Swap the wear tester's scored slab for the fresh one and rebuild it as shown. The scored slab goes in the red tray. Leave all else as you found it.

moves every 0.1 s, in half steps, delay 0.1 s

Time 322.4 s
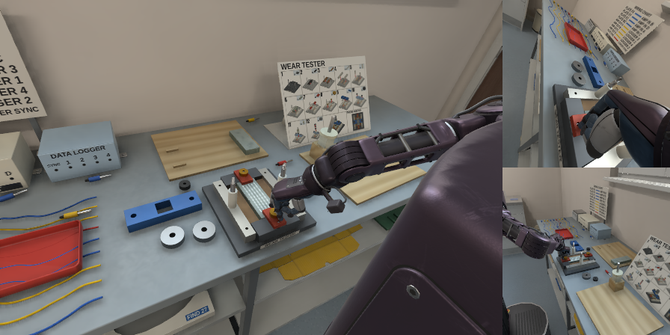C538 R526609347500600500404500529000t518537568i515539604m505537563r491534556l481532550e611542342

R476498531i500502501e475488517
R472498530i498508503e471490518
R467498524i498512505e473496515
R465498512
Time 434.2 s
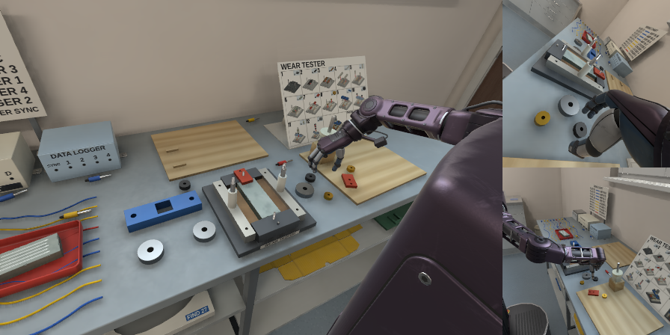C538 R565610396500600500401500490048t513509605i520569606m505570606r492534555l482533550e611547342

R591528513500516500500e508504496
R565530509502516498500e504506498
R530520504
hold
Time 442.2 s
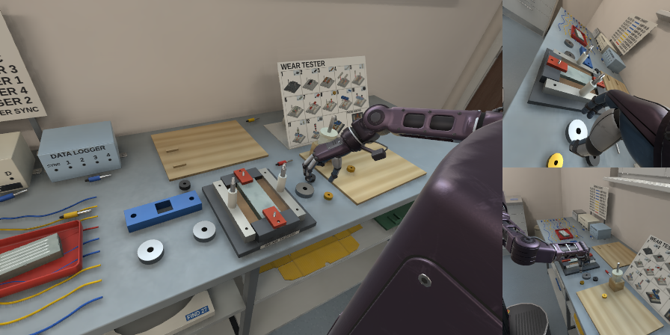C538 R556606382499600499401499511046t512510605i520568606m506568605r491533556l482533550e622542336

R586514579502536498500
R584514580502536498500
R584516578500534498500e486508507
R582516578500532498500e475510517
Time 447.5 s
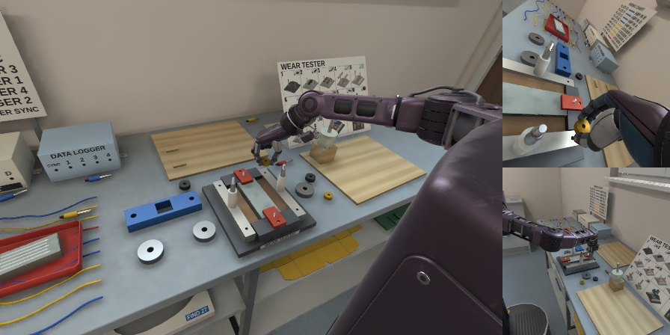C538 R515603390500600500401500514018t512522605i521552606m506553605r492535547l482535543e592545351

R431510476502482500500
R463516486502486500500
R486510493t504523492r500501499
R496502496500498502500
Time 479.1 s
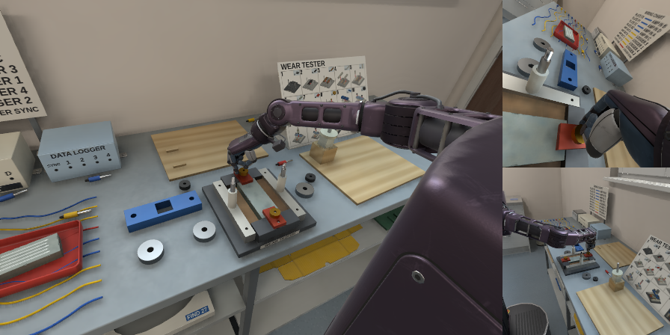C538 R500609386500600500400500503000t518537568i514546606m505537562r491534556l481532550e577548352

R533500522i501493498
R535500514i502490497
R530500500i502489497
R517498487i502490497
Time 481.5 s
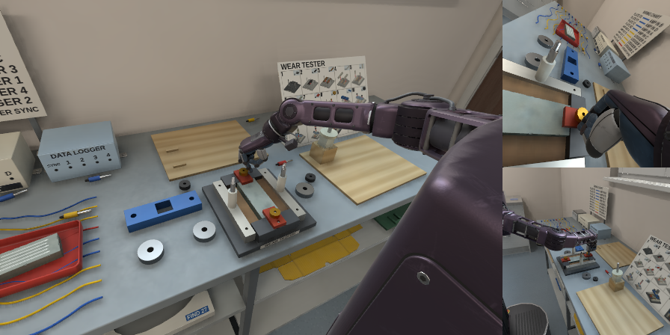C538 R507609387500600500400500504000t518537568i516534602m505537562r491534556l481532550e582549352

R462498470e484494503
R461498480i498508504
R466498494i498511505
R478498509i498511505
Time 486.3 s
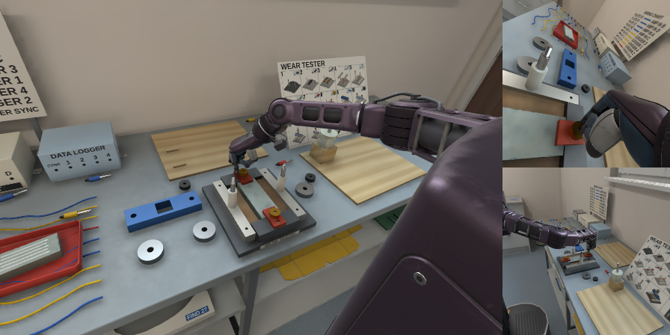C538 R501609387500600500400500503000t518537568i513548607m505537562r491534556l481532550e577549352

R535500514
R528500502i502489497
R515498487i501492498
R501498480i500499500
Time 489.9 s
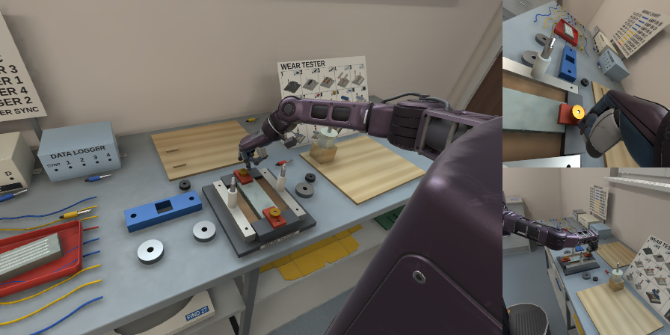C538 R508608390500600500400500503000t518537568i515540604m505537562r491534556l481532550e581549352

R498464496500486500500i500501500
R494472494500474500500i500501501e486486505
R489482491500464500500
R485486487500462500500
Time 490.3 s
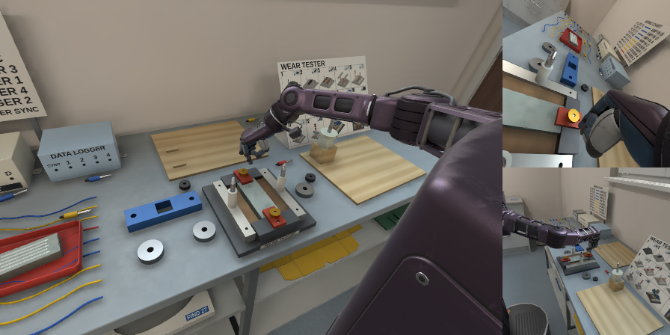C538 R507602390500600500400500492000t518537568i515541605m505537562r491534556l481532550e581547352

R481490483500462500500
R479492481500464500500
R481496481502472500500
R485498485500482500500
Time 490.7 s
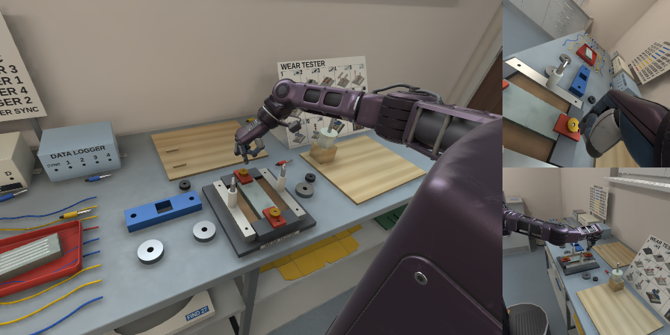C538 R504601387500600500405500468000t518537568i515540605m505537562r491534556l481532550e574546353

R493500490500490500500
hold
hold
hold
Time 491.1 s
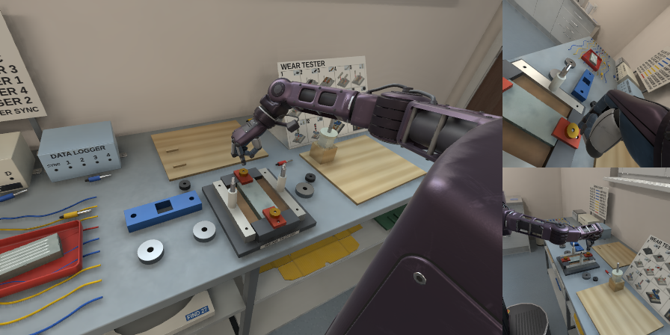C538 R503601386500600500407500462000t518537568i515540605m505537562r491534556l481532550e571547353

Rt499500502i499503501m500500501
Rt499498514i499515503m500500509
Rt497484532i501530504m499510528
Rt496464533i505541499m499535539
Rt496456520i504535497m500547531l501501500
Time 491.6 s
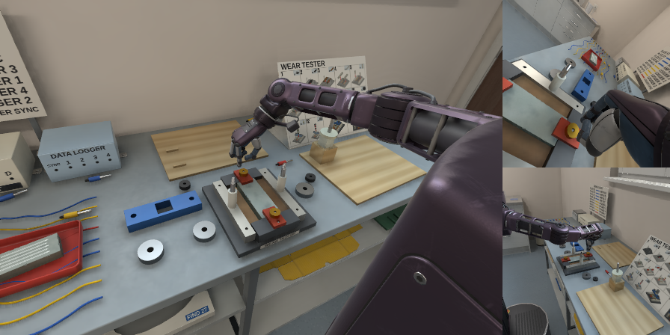C538 R503601386500600500407500462008t516530592i514560608m504540583r491534556l481532550e571547353

Rt498469505i505522496m501539513
Rt499484498m501523502
hold
hold
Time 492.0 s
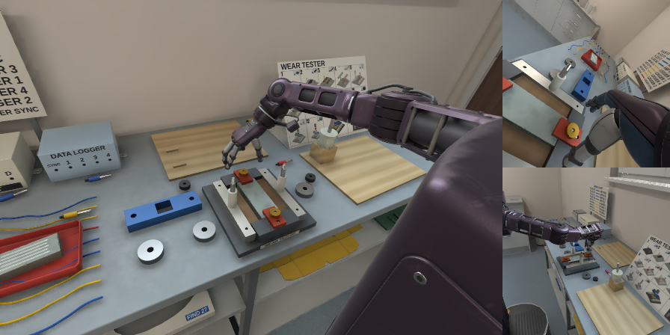C538 R503601386500600500407500462081t513492604i520588605m505587606r491534556l482533550e571547353

R498510498t500510501i500493501m500493500
R498520498t500516501i500488501m500488500
R498518496i500488500
Rt500511500i500490500m500489500
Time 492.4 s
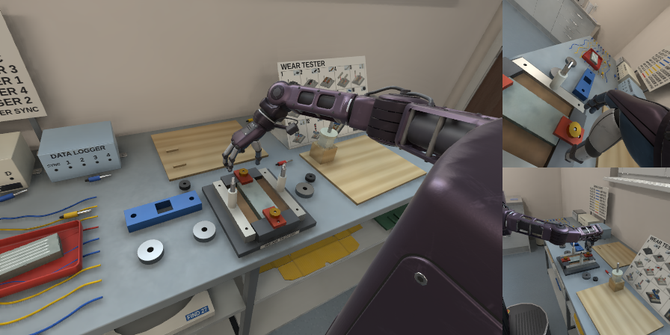C538 R503604386500600500407500462065t513502605i520579606m505580606r491534556l482533550e570548353

R500500496t500505500i500490500m500488500
Rt500506500i500495500m500493500
Ri500496500m500495500
Rt500503500i500499500
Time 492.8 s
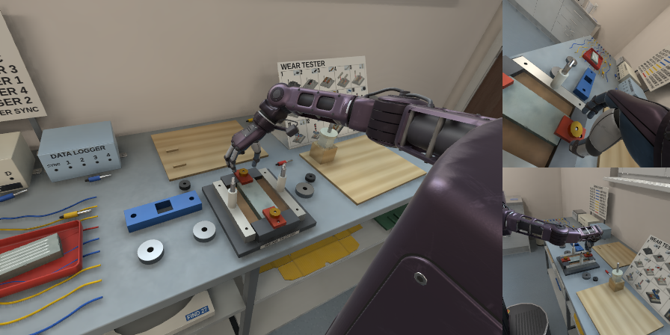C538 R503604386500600500407500462046t513511605i520569606m505569606r491534556l482533550e570548352

R498512498t501512498i499494499m500494498r500500498l500500498
R498530498t500504500i500495500m501494500r501500500l500499500
R498534498502500498500t500503500i500495500r500500501
Rt499502500i500496500m500496500r500500501l500500501
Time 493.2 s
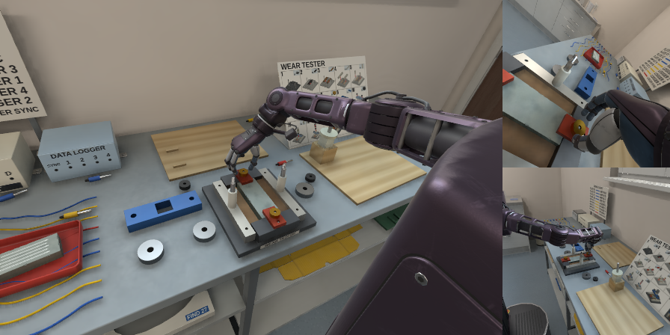C538 R503608386500600500407500462033t513518604i520564605m505563605r492534555l482533550e569549352

Rt500503500i500495500m500495500
Rt500503500i500495500m500495500
Rt500503500i500495500m500495500
Rt500503500i500495500m500495500
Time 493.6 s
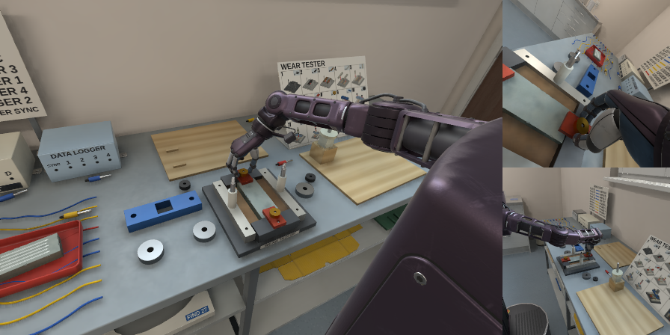C538 R503609386501600500407501462025t513520604i520558605m505557605r492534556l482533550e568551352

Rt500503500i500495500m500495500
Rt500501500i500499500m500499500
Rt501513497i499494498m499494497r500500499l501500499
Rt502525491i498488495m499489494r500500497l501500498
Rt503531487i498484494m499486493
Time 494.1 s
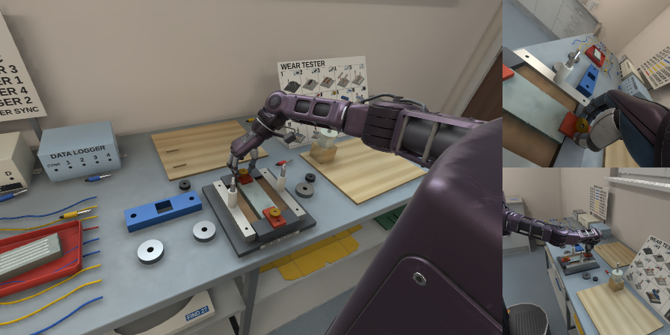C538 R503609386501600500407501462019t513522604i520555605m505554605r492534555l482533550e568550352

Rl501500498
Ri498483494m500486494r500500498l501500498
Rt504529487i497483494r500500498
Rr500500498l500500498
R500498496500512500500
R500498496500526500500r500500498l500500498
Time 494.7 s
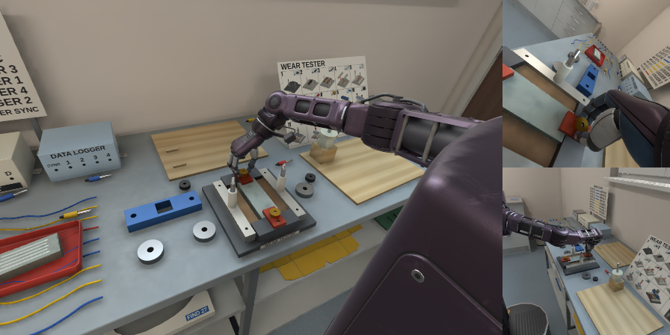C538 R503609386501600500407501462017t513524604i520555605m505552604r492534551l483533546e568550352

R500498496500538500500e540492504
R500498496500542500500r500500498l500501498
R500498498500542500500
R498498498500542500500t508529487r500501499
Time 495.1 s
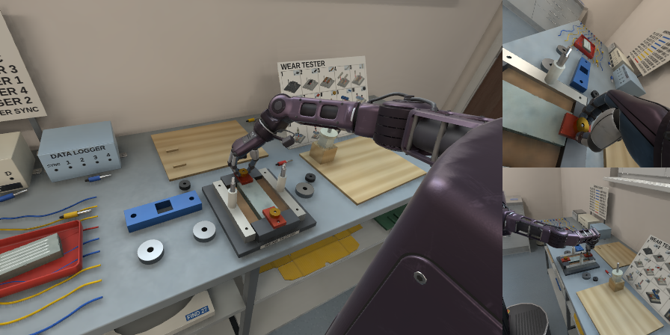C538 R503609386501600500402501483016t509524604i520554605m505552605r492534549l482533544e575549352

R498498498500542500500t510527488i497485494m500487494l500501499
R498498498500542500500t511529487i497484494m499486494r499501499
R500498498500536502500t513529487
R500498498502526500500r500501499
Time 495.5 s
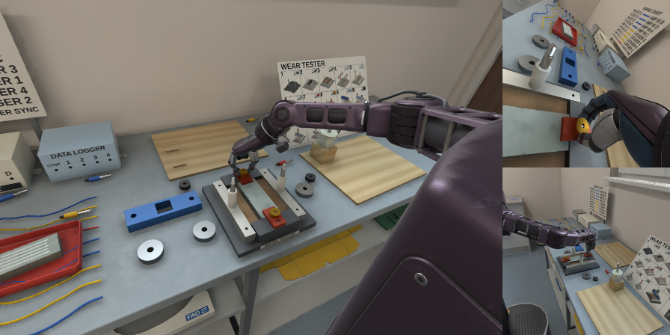C538 R503609386501600500400501510016t506525603i521553605m505552605r492534548l482534543e580548352

R500498498500498500500t515529487r500501499
Ri496483493m501489494
R498498492t514529487i496482493m501492496r500501500
hold
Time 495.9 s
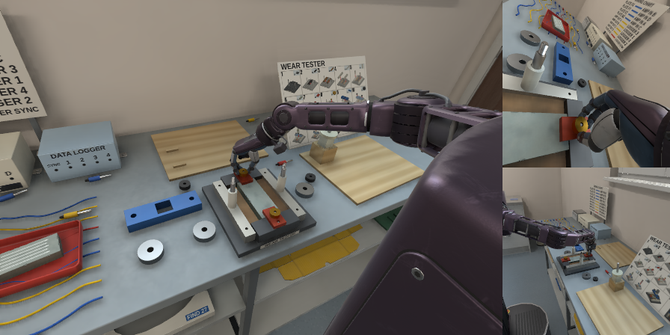C538 R503609387500600500401500515013t508526603i521554605m504548604r492535547l482535543e581547352

hold
Rt512525490i498484494m500493497
R497496490t505511497i499493498m500497499
Rt500499500i500501500m500501500
Rt500497500i499503500m500502500
R498494492t501496500i500504500m500504500
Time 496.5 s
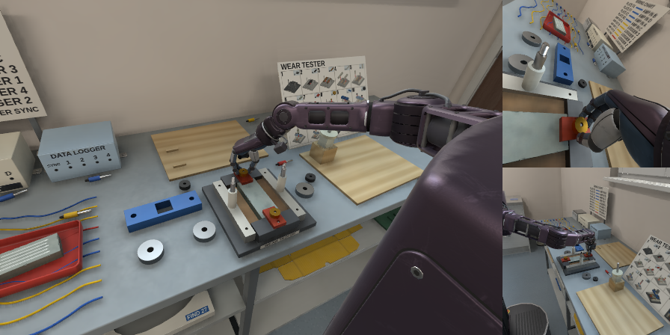C538 R503609386500600500401500515017t508523604i520556606m504550605r492536547l482535543e581547352

R498492494t503489500i500512500m500515500r500498502l500500502
R498482494t505488501i500508500m501517500r500499503l500499503
R500474496500498500500t504492501m501512500r500498504l501498503
R502472496500486500500t502498500m501503500r500499505l500499504
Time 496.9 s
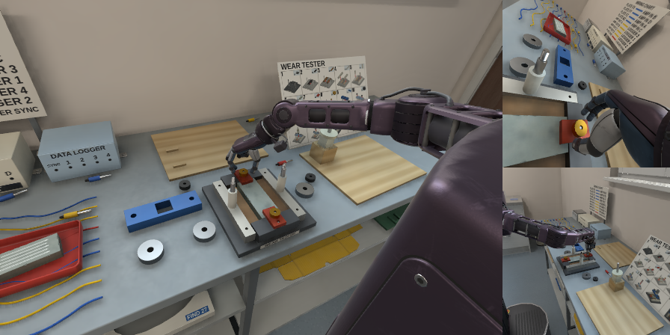C538 R502607386500600500401500515041t511512604i520565606m505566605r492535550l482534545e581547352

R505478490500474500500t500501500
R509484479500464500500t500502500r500501503l500500503
R514486467500460500500r500500502
R522488455500460500500
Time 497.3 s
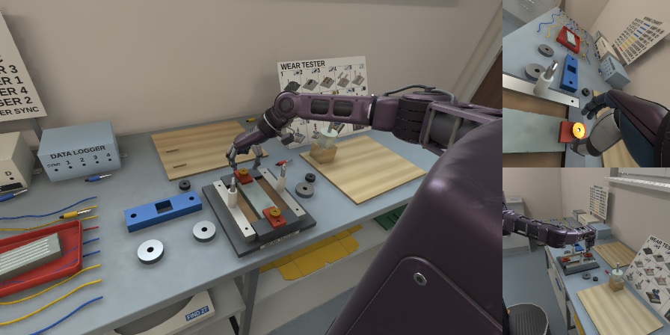C538 R504603384500600500400500497041t512513604i520565605m505566605r492534554l482533549e582546353

R527490442500460500500
R532492434500460500500
R536494428500458500500e538496494
R536498430500458498500e534494494
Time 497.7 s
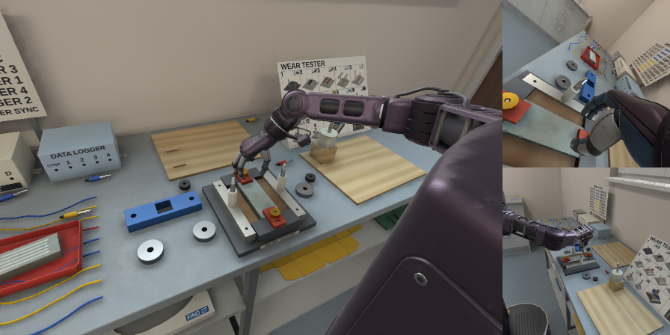C538 R509601373500600500404500471040t512513604i520565605m505566605r492534555l482533550e587546352

R534500432500460498500e530496494
R532500430498460500500e528500492
R534502428498460500500
R532504434498460500500
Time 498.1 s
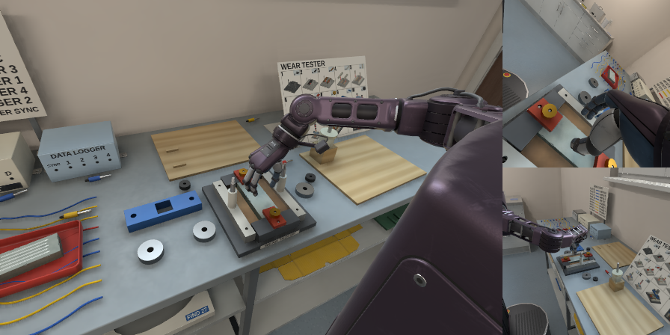C538 R516601360500600501415500447040t512513604i520565605m505566605r492534555l482533550e593545350

R527506444500460498500
R520510459500460498500
R514512469500462500500
R507512482498468500500
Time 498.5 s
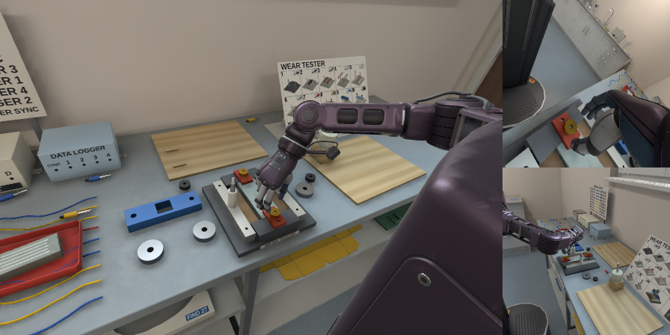C538 R521603350500600501433501426040t512513604i520565605m505566605r492534555l482533550e596546349

R503508490500478500500
R500504496500488498500
hold
R498500498
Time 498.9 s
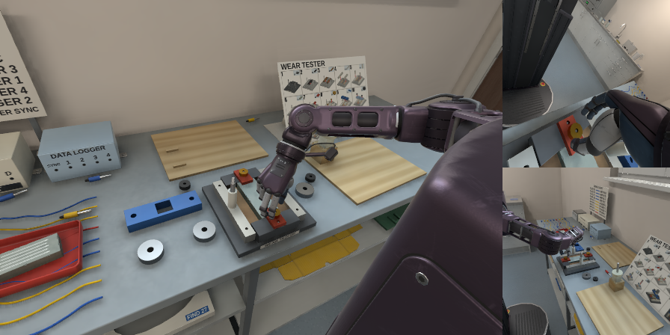C538 R522604349500600500443500418040t512513604i520565605m505566605r492534555l482533550e594547350

R498500498500500500500
hold
R500498498
R500508500t500505500i500495500m500496500
R500526502
R498534504i500495500m500496500
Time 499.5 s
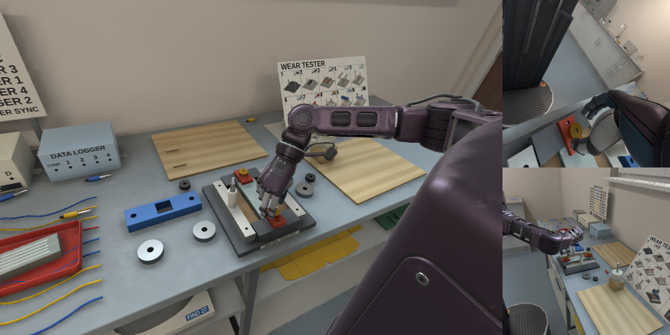C538 R522605349500600500443500418038t512514604i520564605m505565605r492534555l482533550e594548350

Rt500504500i500495500m500496500
R498506500t500504500i500495500m500496500
Rt500504500i500494500m500496500
Rt500504500i500494500m500496500
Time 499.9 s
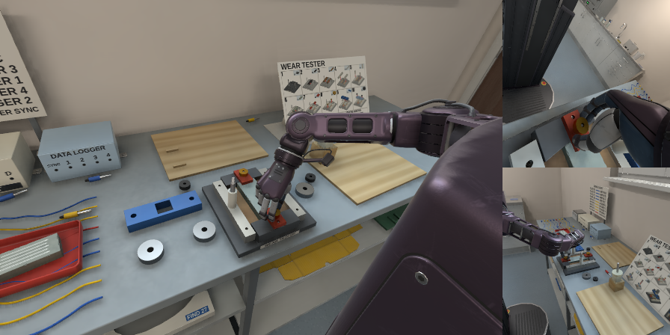C538 R522609350500600500443500418027t513520604i520557605m505560605r492534555l482533550e593550349

Rt500504500i500499500m500496501
Rt500499500m500496501
Rm500495500
Rm500494500
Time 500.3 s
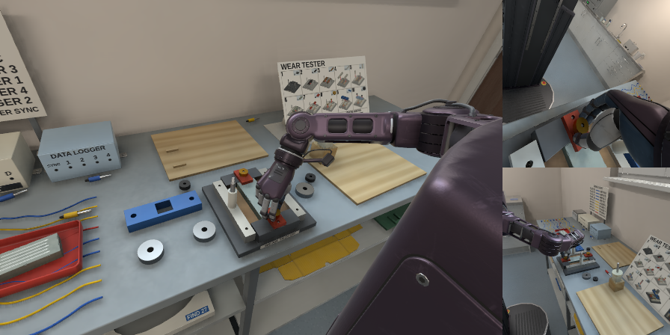C538 R522609350500600500443500418022t512521605i520556606m505555606r492534555l482533550e593550349

Rt501509498i499495498m500496498
Rt502517495i499491497m500493496r500500498l500500498
Rt502523492i499488496m499490494l501500498
Rt502523492i498488496m499489495r500500497
Rl501500498
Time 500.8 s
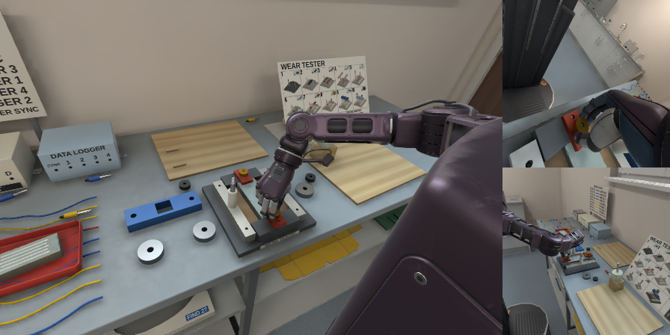C538 R522609350500600500443500418018t512523604i521555605m505552605r492534553l482533548e593550349

R500498496500502500500i498487496m500491496r500500498
R500498496500514502500r500500498l500500498
R500498496500530502500
R500498496500540500500r500500498l500500498e530490494
R500498498500542500500
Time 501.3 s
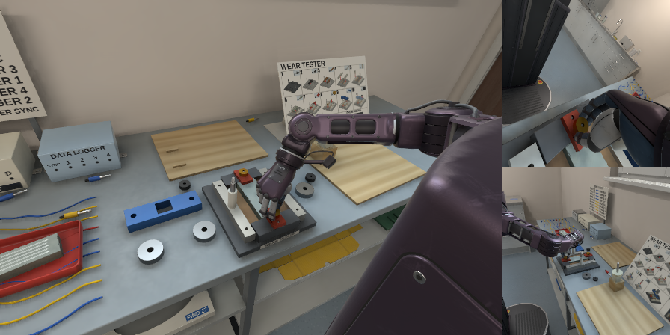C538 R522609350500600500436500423017t511523604i521554605m505552605r492533551l483533546e595550348

R498498498500542500500t507525491i497487496m500490496r500500498l500501498
R498498498500542500500t508522492i497489496m500491496r499501498
R498498498500542500500t509525491i497487496m499489496
R498498498500540500500t510528489i497486495m499488495l500501499
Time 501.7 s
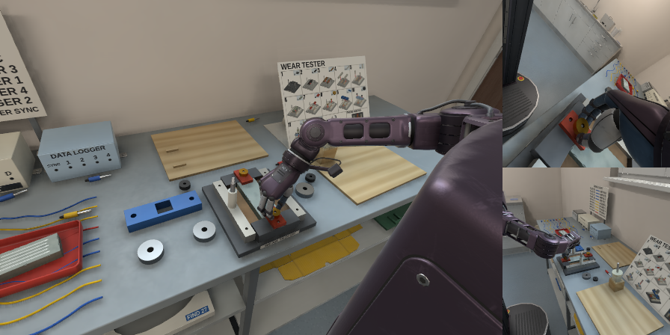C538 R522609350500600500417500444017t508523604i520553605m505552605r492534548l482534543e600548347

R498498498500534500500t511531487i497484494m499487494r500501499
R498498498502524500500t511531486
R498498498502516500500t512531486r500501499
R498500498500498500500t513531486r500501500
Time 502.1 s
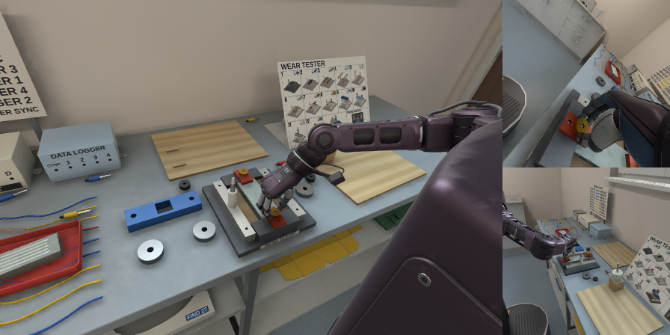C538 R522609350500600500407500463016t507524604i520553605m504551605r492535547l482535543e604548346

hold
hold
hold
hold
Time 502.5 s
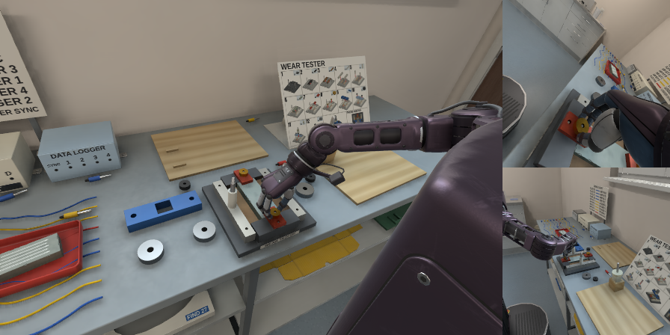C538 R522609350500600500408500462016t508524604i520553605m504551605r492536547l482535543e604548346

R498498498t511524491i498487495m500491496
R498496498t504509498i499496499m500497499
Rt500499500i500501500m500501500
Rt500497500i499503500m500503500
R498496498t500496500i500505500m500505500
R500492498t503485500i500517500m500517500r500500501l500500502
R500484498t505475500i500524500m501525501r500498505l500499503
